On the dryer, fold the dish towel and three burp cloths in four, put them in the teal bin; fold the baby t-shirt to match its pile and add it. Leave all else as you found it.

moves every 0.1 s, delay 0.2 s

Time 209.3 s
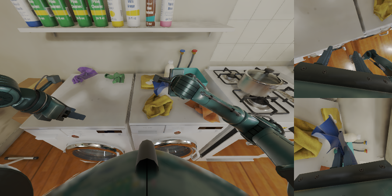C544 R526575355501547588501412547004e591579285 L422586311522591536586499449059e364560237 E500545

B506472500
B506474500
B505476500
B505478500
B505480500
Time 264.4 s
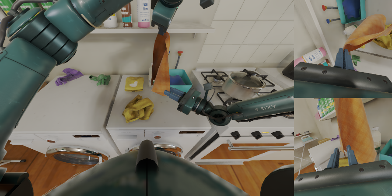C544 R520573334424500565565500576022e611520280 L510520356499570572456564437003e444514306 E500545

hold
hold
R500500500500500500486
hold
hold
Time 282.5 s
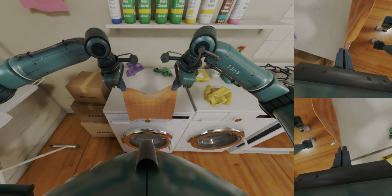C544 R527573335487596526503474596002e596553294 L469573337514596525497526403003e394538297 E500545

R500500500
hold
hold
hold
R500502503499500500500 L501501503499500499500
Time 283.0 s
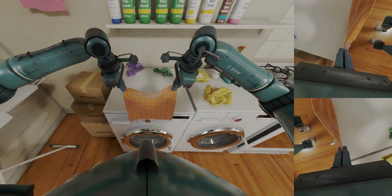C544 R527573335487596526503474596002e596553294 L469573337514596525497526403003e394538297 E500545

R501505506498501500500 L501503506
R501507509498501500500 L501505509499500500500
R501508510498500500500 L501506510498500500500
R502510511497500501500 L501506511497500500500
R502511513497500501500 L501506513
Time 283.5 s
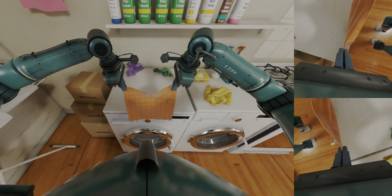C544 R527575338487596524504476597002e596553294 L470575340514596524497524403003e395539297 E500545

R501511515498500500500 L501508515498500500500
R500510516498500500500 L501509516498500499500
R500510516498500500500 L501510518498500499500
R501511517498500500500 L501511519498500500500
R501511518498500500500 L501512519498500500500
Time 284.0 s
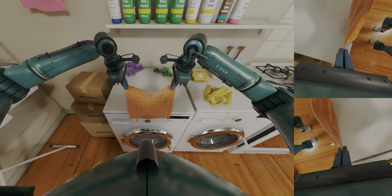C544 R528581346487597520504481598002e594555295 L470579348515597519497520402003e398540299 E500545

R501511519498500500500 L501512520498500500500
R500511520498500500500 L501512521498500500500
R500511520498500500500 L500512521498500500500
R500512519498500501500 L500513520498500500500
R500512518498500501500 L501513519498500500500
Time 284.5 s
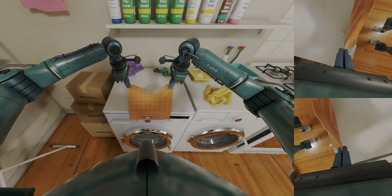C544 R528587354487598516504484599002e589556298 L471584357515598515497516401003e404543303 E500545

R500512517498500500500 L501513519
R500512517498500500500 L501512518499500500500
R500512517 L501512517498500500500
R501511516499501500500 L501511516
R501510515499501500500 L501511515499500500500
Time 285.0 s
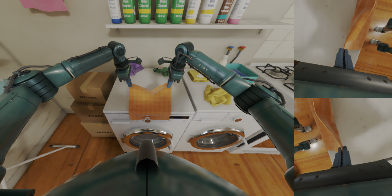C544 R529594365486598512503489599002e583556301 L471592368515598511497512401003e412546306 E500545

R501509513499500500500 L500510514
R500509512499500500500 L500509513499500500500
R500508511499500500500 L500508512
R500506509 L501506509
R500504507499500500500 L501505507
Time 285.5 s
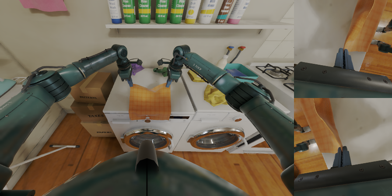C544 R529599372486599510504491599002e577556303 L471598376515598509496509400003e421547308 E500545

R500502504
hold
hold
hold
L499500501
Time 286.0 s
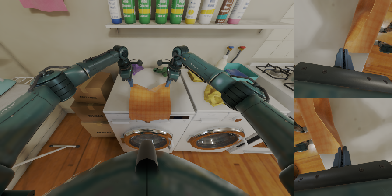C544 R529601374486599509504492600002e573555304 L471599378515598509496509401003e425548309 E500545

L499500501499500500500
L500500500
hold
hold
hold
